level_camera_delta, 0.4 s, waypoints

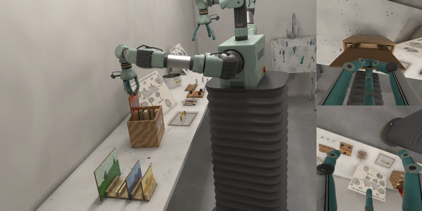R 282 299 2059, 0 100 0, -47 0 -88, 142, tips 0 -82 147, 71 41 147, -71 41 147. L -213 496 1633, 5 100 -1, -41 3 91, 0, tips 0 7 145, 6 -1 145, -9 -6 147. Base. Camera 786, -4 34 94, 99 13 0

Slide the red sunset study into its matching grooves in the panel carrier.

R500500500500500500500 L500529499500500500521t500481488i475512479m527516478 B500500500
